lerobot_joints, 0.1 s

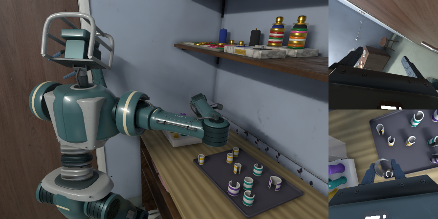R joints 87 105 -86 129 -113 84 76, 330 -498 161, 27 -33 -90, -77 -63 0, 44. L joints 67 -16 0 115 44 110 107, 243 329 451, -49 75 -44, 45 -22 -87, 110. Torso joints 346. Base. Camera -659 -573 667, 88 30 -36, 32 -95 1
{"right_j1.pos": 86.9, "right_j2.pos": 104.5, "right_j3.pos": -85.8, "right_j4.pos": 128.8, "right_j5.pos": -113.2, "right_j6.pos": 84.0, "right_j7.pos": 76.3, "right_grip.pos": 40, "left_j1.pos": 67.2, "left_j2.pos": -15.6, "left_j3.pos": -0.4, "left_j4.pos": 115.1, "left_j5.pos": 43.5, "left_j6.pos": 110.2, "left_j7.pos": 107.4, "left_grip.pos": 100, "t1.pos": 346.4, "forward.pos": 0.0, "left.pos": 0.0, "turn_left.pos": 0.0}

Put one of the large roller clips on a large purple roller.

{"right_j1.pos": 86.0, "right_j2.pos": 94.1, "right_j3.pos": -84.5, "right_j4.pos": 126.9, "right_j5.pos": -114.0, "right_j6.pos": 87.5, "right_j7.pos": 82.6, "right_grip.pos": 36, "left_j1.pos": 67.1, "left_j2.pos": -15.6, "left_j3.pos": -0.4, "left_j4.pos": 115.0, "left_j5.pos": 43.6, "left_j6.pos": 110.2, "left_j7.pos": 107.5, "left_grip.pos": 100, "t1.pos": 346.4, "forward.pos": 0.0, "left.pos": 0.0, "turn_left.pos": 0.0}
